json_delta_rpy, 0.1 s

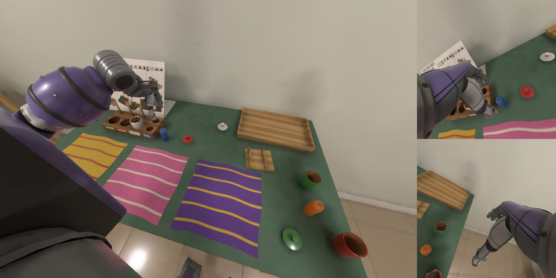R 477 -330 313, 0 0 -100, 100 0 0, 96, tips 15 -12 123, 21 106 124, 4 106 125, -13 107 122. L 436 430 204, 1 0 -100, -89 -46 -1, 64, tips 15 -7 125, 24 -86 126, 6 -86 125, -10 -40 66. Base. Head 28 48. Camera 136 36 538, 59 32 -74, 47 -88 0

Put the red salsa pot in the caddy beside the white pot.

{"base": {"forward": -1.1, "left": 3.6, "turn_left": -2.2}}
